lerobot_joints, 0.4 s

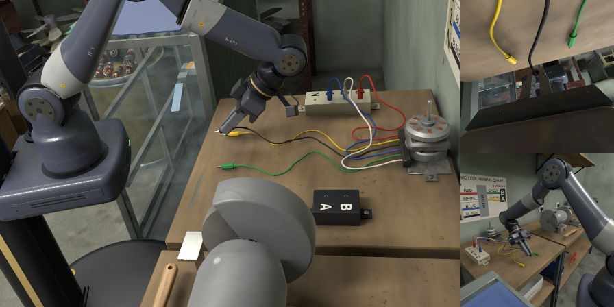R joints 10 53 70 2 101 2, 441 -60 61, -68 15 -72, -22 -98 0, 11. Torso joints 429. Camera 449 -1005 647, -1 82 -57, 98 -9 -15
{"j1.pos": 10.1, "j2.pos": 52.9, "j3.pos": 69.6, "j4.pos": 2.0, "j5.pos": 101.4, "j6.pos": 2.3, "grip.pos": 10, "t1.pos": 428.9}

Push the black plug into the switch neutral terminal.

{"j1.pos": 7.5, "j2.pos": 43.3, "j3.pos": 71.4, "j4.pos": 2.3, "j5.pos": 92.5, "j6.pos": 5.5, "grip.pos": 0, "t1.pos": 428.9}
